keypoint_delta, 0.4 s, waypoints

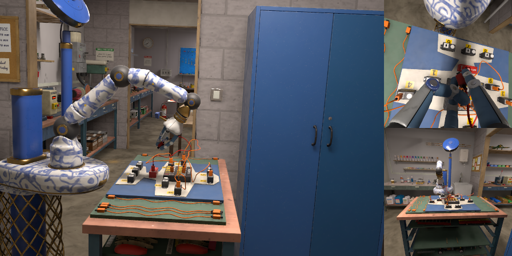R -131 343 1648, -55 83 12, 31 7 95, 44, tips 0 28 102, 18 33 156, -8 23 153. Base. Camera 555, 1 15 99, 100 -4 0

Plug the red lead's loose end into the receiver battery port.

R455531483457438460452484412t500500500i487494497m511501496 B500500500
